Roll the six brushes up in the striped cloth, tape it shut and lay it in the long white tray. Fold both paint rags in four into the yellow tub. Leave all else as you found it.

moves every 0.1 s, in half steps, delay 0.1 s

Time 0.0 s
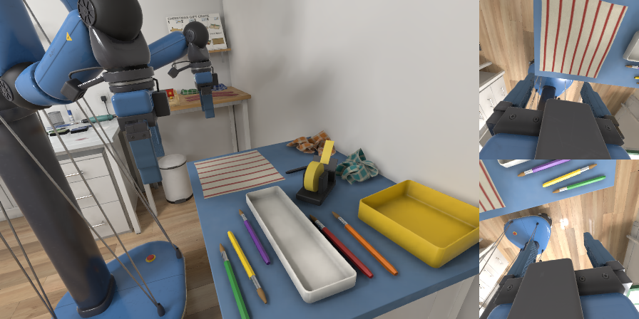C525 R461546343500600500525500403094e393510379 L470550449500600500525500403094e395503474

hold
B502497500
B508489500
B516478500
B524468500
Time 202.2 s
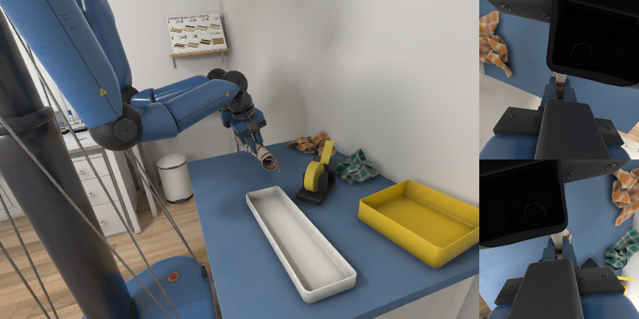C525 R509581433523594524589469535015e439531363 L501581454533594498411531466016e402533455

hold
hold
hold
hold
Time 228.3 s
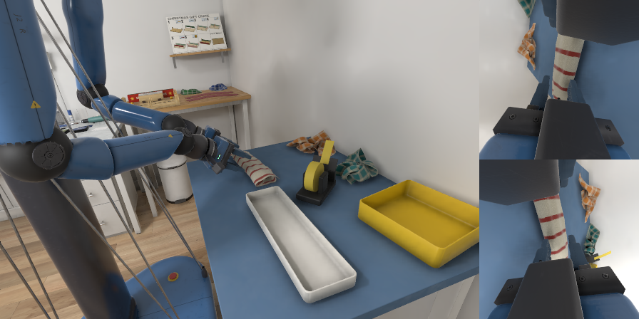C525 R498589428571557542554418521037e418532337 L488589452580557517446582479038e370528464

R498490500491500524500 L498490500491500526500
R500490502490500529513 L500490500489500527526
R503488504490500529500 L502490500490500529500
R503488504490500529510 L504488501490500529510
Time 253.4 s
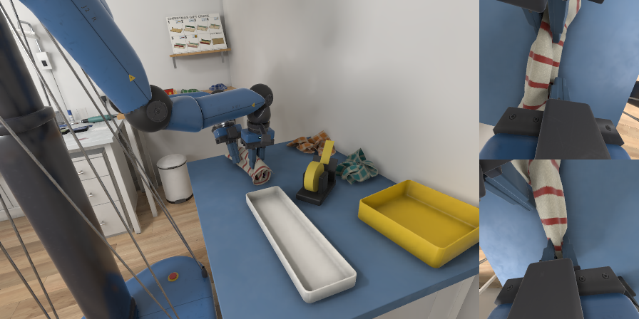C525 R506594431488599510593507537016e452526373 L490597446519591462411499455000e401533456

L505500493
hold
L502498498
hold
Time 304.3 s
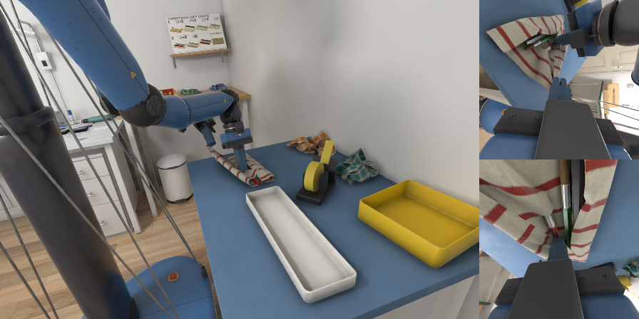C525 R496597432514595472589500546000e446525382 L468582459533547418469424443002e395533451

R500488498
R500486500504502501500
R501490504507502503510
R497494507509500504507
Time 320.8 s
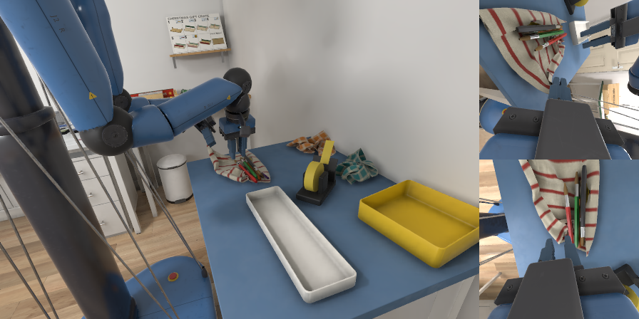C525 R492580423490597524591499541023e437532359 L468582459533547418469424443002e395533451

hold
hold
R517508482496500499500
R534516467491502496497
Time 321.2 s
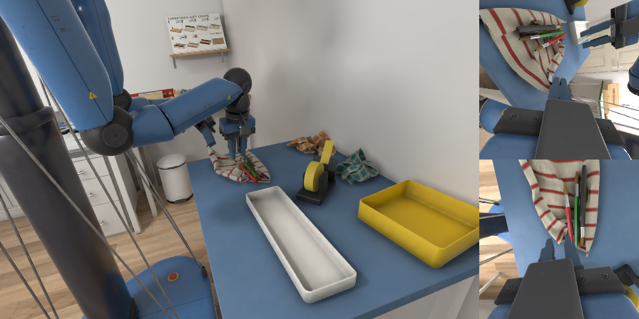C525 R493580423490597523591500541023e437532359 L468582459533547418469424443002e395533451

R538520464491502496500
R532522467491502496500
R527522472489502496500
R522520479489502496500
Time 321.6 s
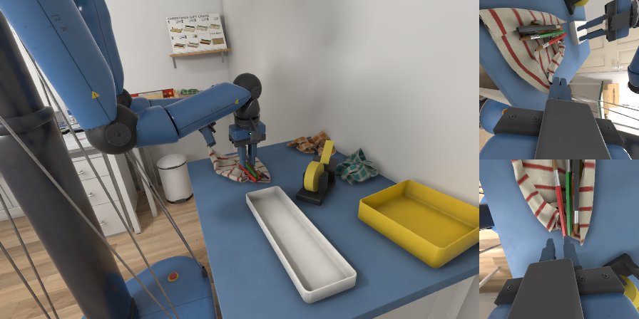C525 R500585415493598516592500540020e439532360 L468582459533547418469424443002e395533451

R518522486491502494500
R513524491491502494500
R509526492491500496500
R509526492491500496497
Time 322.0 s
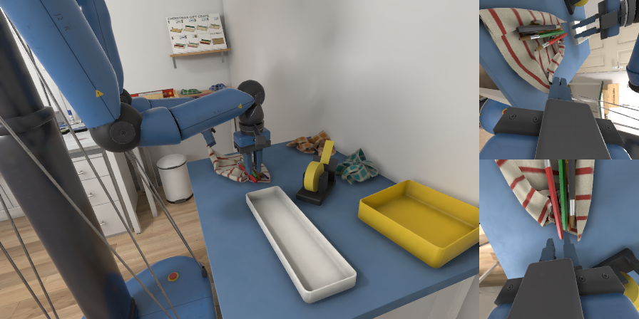C525 R504590412497600509592500539020e440531361 L468582459533547418469424443002e395533451

R505524495491500496500
R504520497491500496500
R502520500493500497500
R500518500496500499500
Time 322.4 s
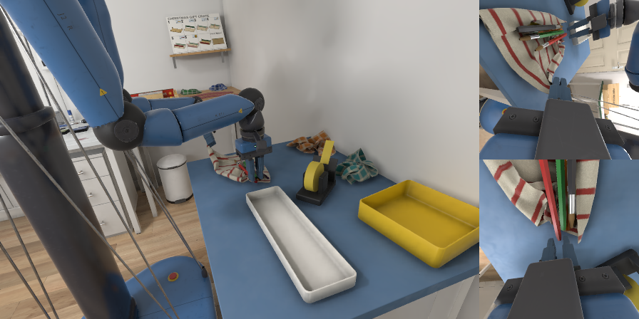C525 R505595411500600502592500539017e441531362 L468582459533547418469424443002e395533451

R500514500
R500510500498500498500
R498506502
R495502507
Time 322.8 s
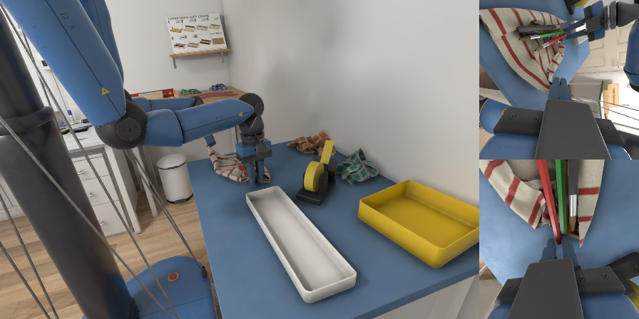C525 R505598412500600500592500539017e442531363 L468582459533547418469424443002e395533451

R494500511
R494500511
R497500507
hold
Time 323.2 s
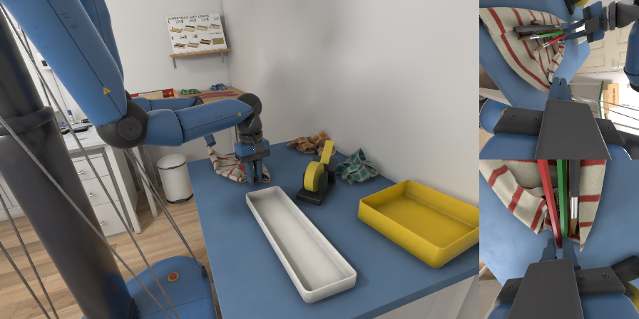C525 R504599414501600500592500539017e442531364 L468582459533547418469424443002e395533451

hold
R500500500500500500483
hold
hold
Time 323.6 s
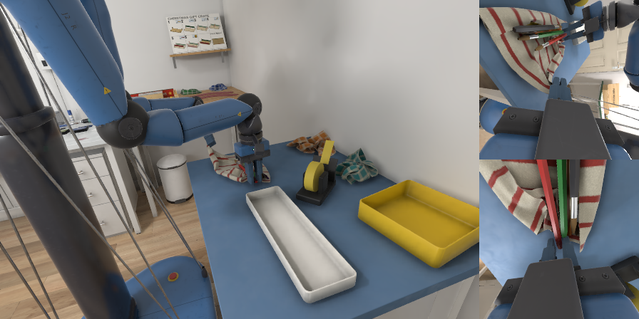C525 R504599414501600500592500539017e442531364 L468582459533547418469424443002e395533451

hold
hold
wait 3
R500494500498500498500
R500490498496500499500
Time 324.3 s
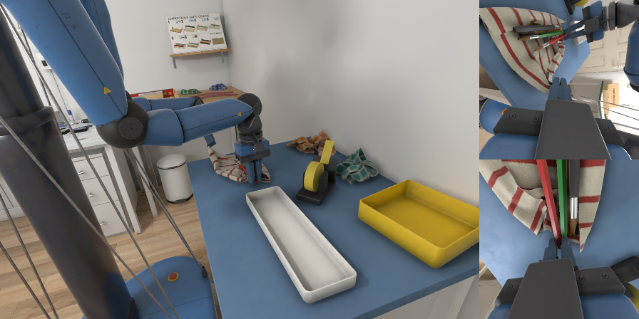C525 R504598414501600500592500539012e442531364 L468582459533547418469424443002e395533451

R502490498496500499500
R502490498495500497500
R500490498493500497500
R499490496494500499500
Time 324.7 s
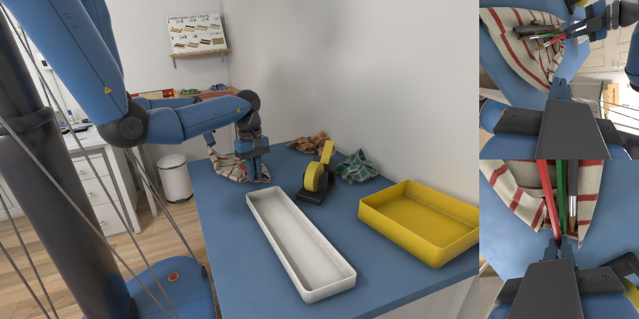C525 R504596413503600496592499539012e442531364 L468582459533547418469424443002e395533451

R501490496496500499500
R503490495498500498500
R503490495498500498500
R503490493496500499500
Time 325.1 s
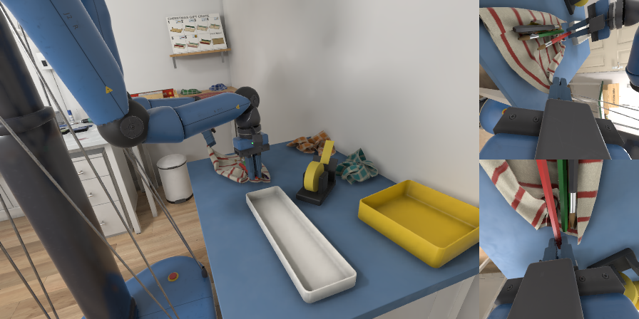C525 R505594412504600493592500539012e442530365 L468582459533547418469424443002e395533451

R502490491496500499500
R503490493
R501494496
hold
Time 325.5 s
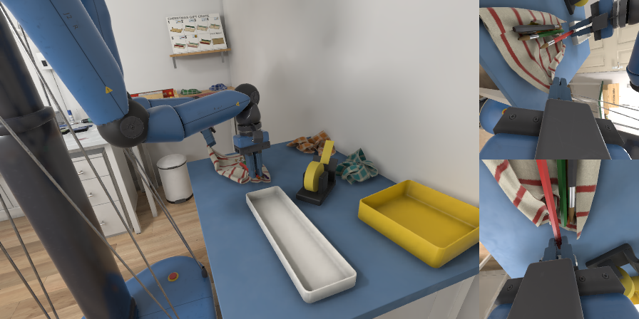C525 R505592411504599490592500539012e442530365 L468582459533547418469424443002e395533451

hold
hold
R500498500498500498500 L504504507498498502500
L505510513497496507500
R502498500 L505512515498496509500
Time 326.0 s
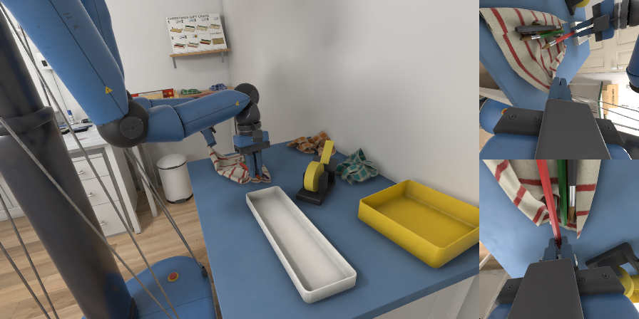C525 R505592411505599489592500539012e442530365 L468582460533547418470423444002e396533452

R502498498 L506512517498496509500
R500498498 L507512515497496507500
R500498498 L507512513497496507500
R500498498498500500500 L507512515498496509500
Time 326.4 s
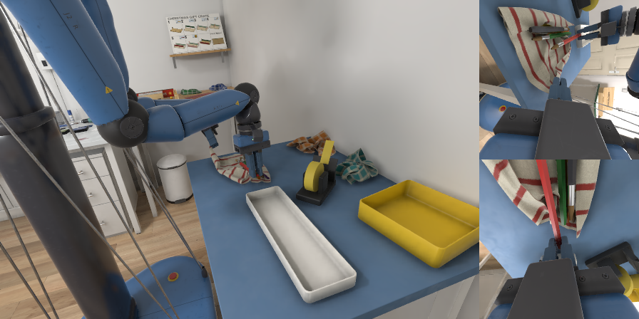C525 R506592411505599489592500539012e442530365 L469585463533547418477420445002e399533455

R500496498 L505512515498494509500
L507512515497494507500
R500498500500500498500 L507512515499496504500
R502498500 L507512515499498506500
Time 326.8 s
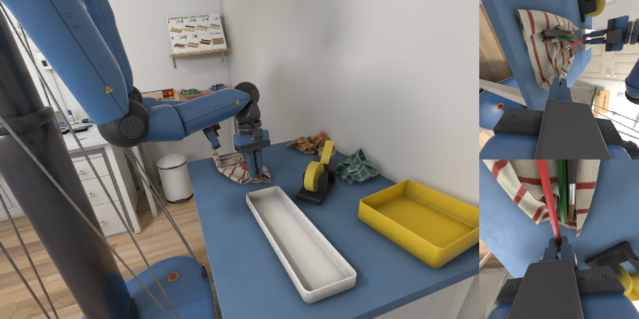C525 R506591410505599488592500539012e442530365 L471588467533547418483418446002e402533458

R502498498498500498500 L507512515497498507500
R500496498 L507512513497496507500
L506512511
L504508507498498502500
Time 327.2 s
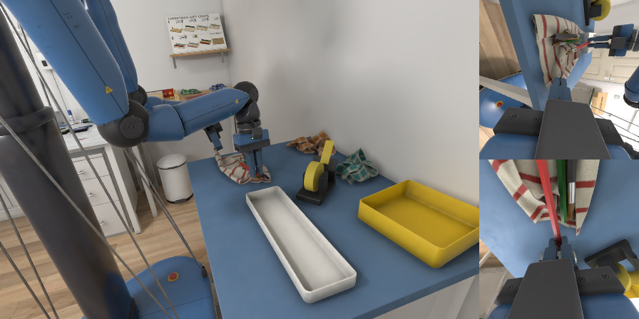C525 R506591410506599487592499539012e442530365 L472591470533547418489416447002e405533462

hold
hold
hold
hold
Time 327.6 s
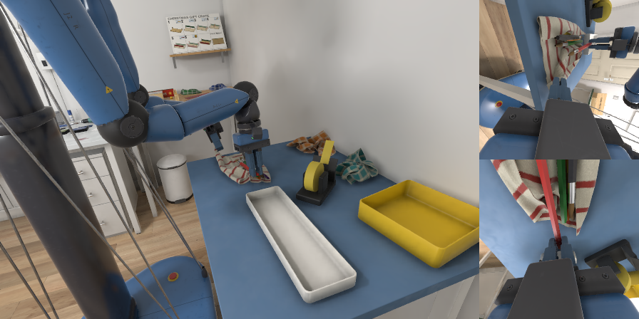C525 R506591410506599487592499539012e442530365 L473592471533547418489416447002e406532463

R502500498
R503498493
R504498489
R505498487
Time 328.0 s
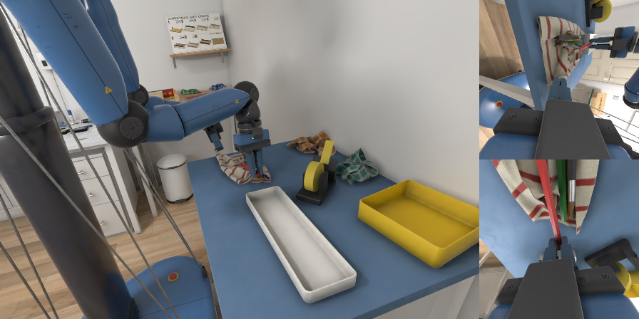C525 R506590409506599487592499539012e442531365 L473592471533547418489416447002e406532463

R505500485498500500500
R505500485
R505498487
R505498487
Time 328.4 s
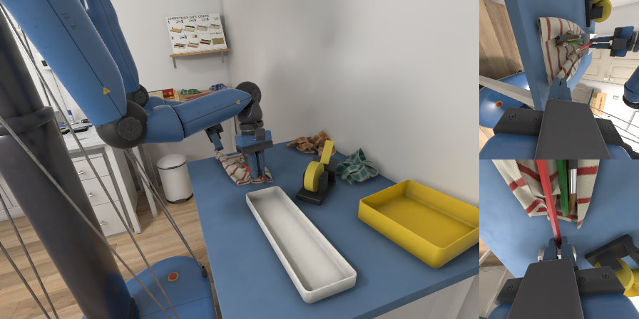C525 R507590406506599486592500539012e442531364 L473592471533547418489416447002e406532463

R505498485
R505498485500500498500
R505500487
R507500486
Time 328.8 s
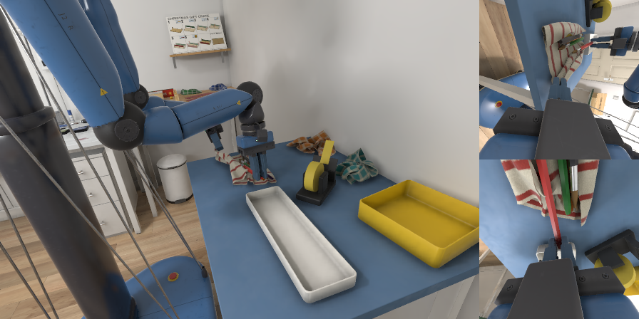C525 R509590403506599486592499539012e441531362 L473592471533547418489416447002e406532463

R507498486498500500500
R505498487
R505498487
R505500485
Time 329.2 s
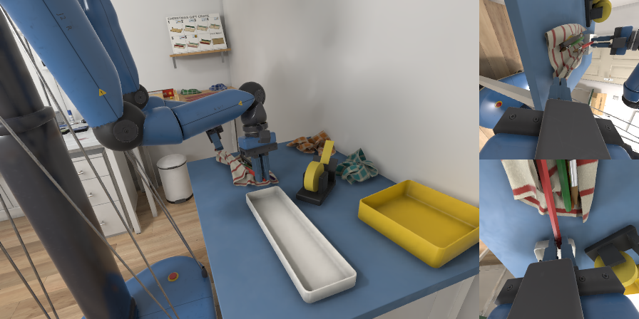C525 R510590400506599486592500539012e441531362 L473592470533547418489416448002e406532463

R507500484
R507498484
R505498485498502498500
hold
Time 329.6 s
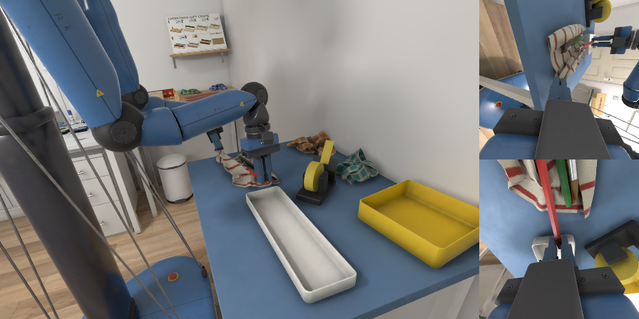C525 R511590397506599486592500539012e441531361 L473592470534547418489416448002e406532463

R501500496
hold
hold
hold
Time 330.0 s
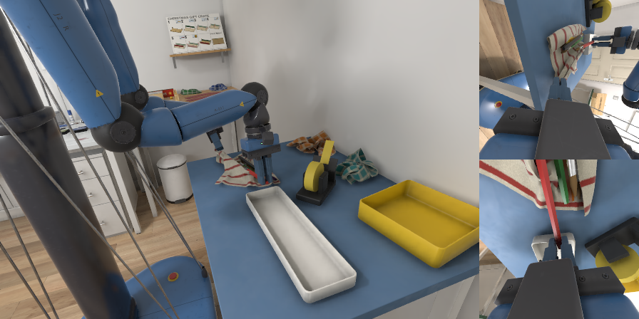C525 R511590396506599485592500538012e441531361 L473592470533547418489416448002e406532463

hold
hold
hold
hold
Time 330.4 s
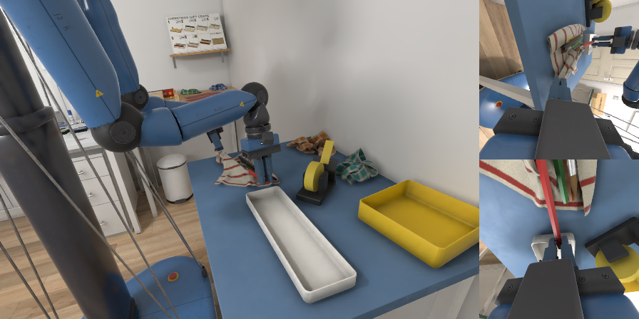C525 R512590396506599485592500538012e441531361 L473592470533547418489416447002e406532463

hold
hold
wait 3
R503498493
R505498487
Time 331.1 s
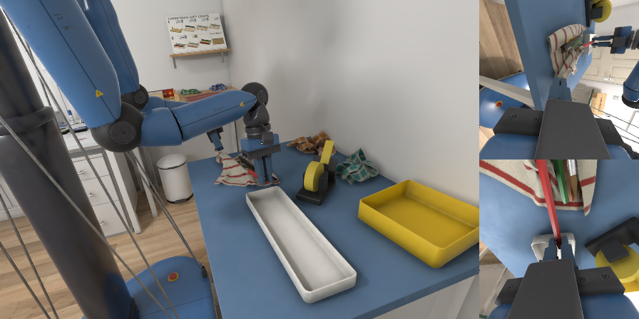C525 R512590396506599485592500538012e441531361 L473592471533547418489416447002e406532463

R507500484
R505500487
R505500487
R507498484
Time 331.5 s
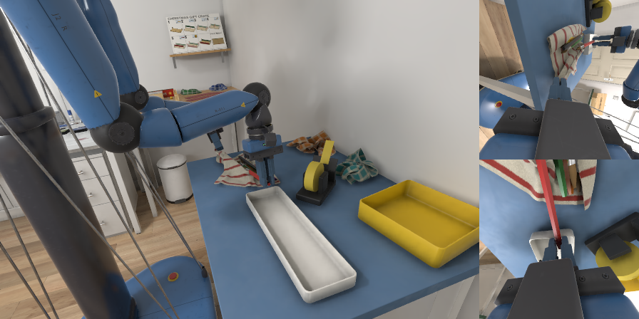C525 R513590393506599485592500538012e441531360 L473592470533547418489416447002e406532463

R507498484500500500500
R505498485
R505500485
R507500484
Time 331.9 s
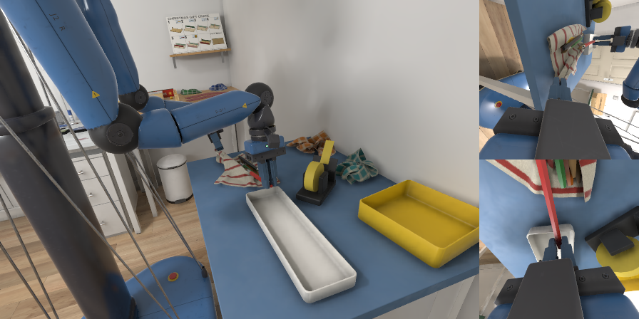C525 R514590390506599486592500539012e441531359 L473592470534547418489416448002e406532463

R507498484
R507498486500500498500
R507498486
R507498484
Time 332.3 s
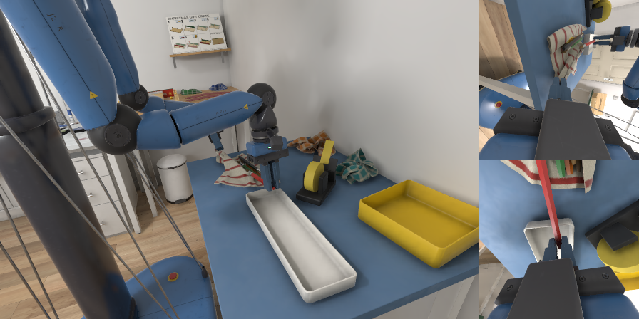C525 R515590387506599486592500539012e441531358 L473592470533547418489416448002e406532463

R505498485
R505500485500500500500
R507500484
R507498486
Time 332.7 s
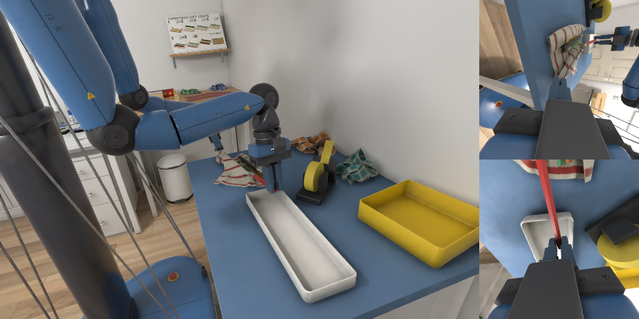C525 R517589384506599487592499539012e441532358 L473592470533547418489416447002e406532463

R505498487
R505498487
R503500487
R505500487
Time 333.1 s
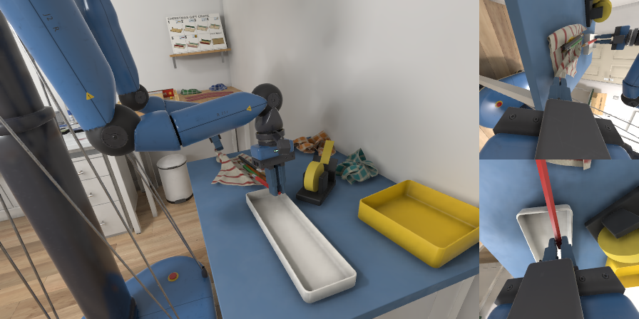C525 R518589381506599486592500539012e441532357 L473592471533547418489416447002e406532463

R505498485
R505498487
R505500487
R505500487
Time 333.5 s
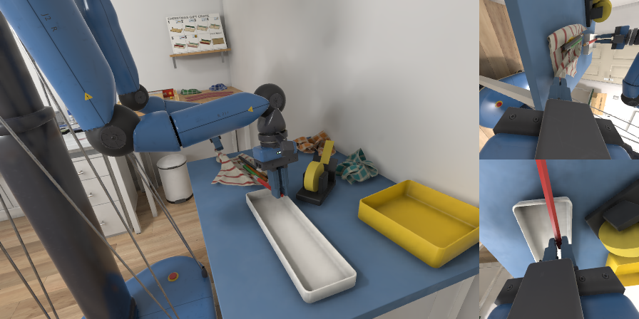C525 R519589378506599486592500539012e441532357 L473592471533547418489416447002e406532463

hold
hold
R500498500
hold
hold
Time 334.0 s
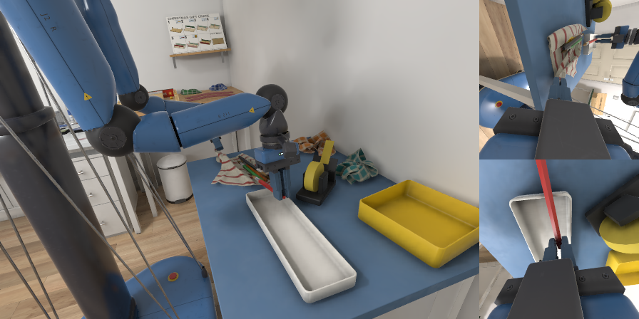C525 R520589376506599486592500539012e441532356 L473592471533547418489416447002e406532463

R500500500502500502500
R497498505 L497494496501506496500
R494496511504500501500 L494482491506514489500
R491494518504498501500 L489476486507518484500
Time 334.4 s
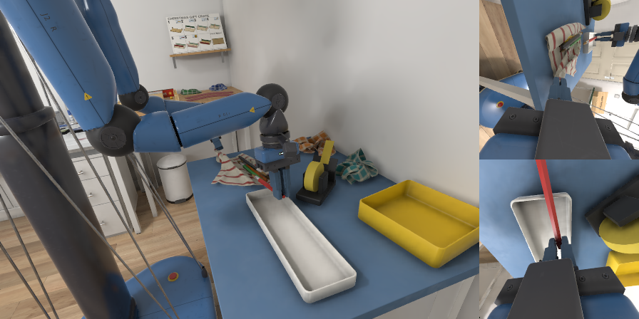C525 R520589377506599488592500539012e441531356 L472591470532547418485417447002e406532463

R490494520505498503500 L486476482507520482500
R490496520507500503500 L486476482508520480500
R492496522507500503500 L489478484508520480500
R490496522507498503500 L488482482506520480500
